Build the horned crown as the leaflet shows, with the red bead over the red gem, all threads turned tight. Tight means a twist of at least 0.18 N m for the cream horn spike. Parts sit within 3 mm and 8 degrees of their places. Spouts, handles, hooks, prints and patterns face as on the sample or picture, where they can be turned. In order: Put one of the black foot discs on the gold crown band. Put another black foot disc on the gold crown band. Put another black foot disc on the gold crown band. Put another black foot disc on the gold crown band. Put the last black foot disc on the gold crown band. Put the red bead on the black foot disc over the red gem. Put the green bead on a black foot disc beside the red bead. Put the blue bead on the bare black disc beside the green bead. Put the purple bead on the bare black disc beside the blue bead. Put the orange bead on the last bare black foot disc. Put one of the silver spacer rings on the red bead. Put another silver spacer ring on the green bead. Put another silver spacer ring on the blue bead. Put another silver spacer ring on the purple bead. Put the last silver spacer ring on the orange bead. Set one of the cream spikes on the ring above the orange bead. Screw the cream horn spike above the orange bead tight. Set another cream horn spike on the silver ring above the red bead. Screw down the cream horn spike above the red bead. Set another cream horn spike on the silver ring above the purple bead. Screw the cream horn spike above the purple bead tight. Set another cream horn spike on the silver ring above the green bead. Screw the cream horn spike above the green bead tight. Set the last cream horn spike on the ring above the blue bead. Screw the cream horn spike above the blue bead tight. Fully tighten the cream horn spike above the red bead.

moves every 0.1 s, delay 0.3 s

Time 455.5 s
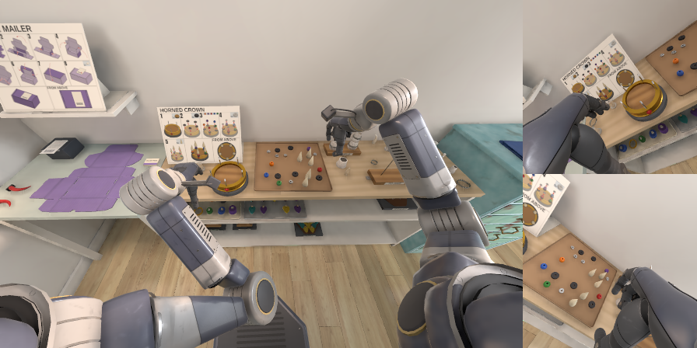C549 R558594361500600500498500600034t516512615i516578611m506544574r490540566l479539560e601590290 L447611333497598517510518402096t515512623i521394624m504394625r487393622l472396602e492615262 E498549

Rt500503499i500498500l500500499 L460499484514493502500e485514474
Rt500501500 L462499484514493502500e496505479
L463499485513493503500e505498486
Rt500499500l501500500 L470500487510494502500e507496494
L479501491507496501500e506496498
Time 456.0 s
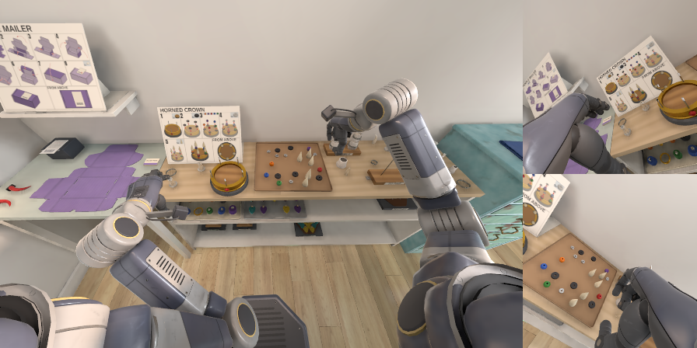C549 R558594361500600500498500600025t516519607i516575608m506544574r490540566l478540559e601590290 L426610326489590542521544412096t515512623i521394624m504394625r487393622l472396602e482625249 E498549

L488501494504498501500e504498500
Le502499500
hold
hold
hold
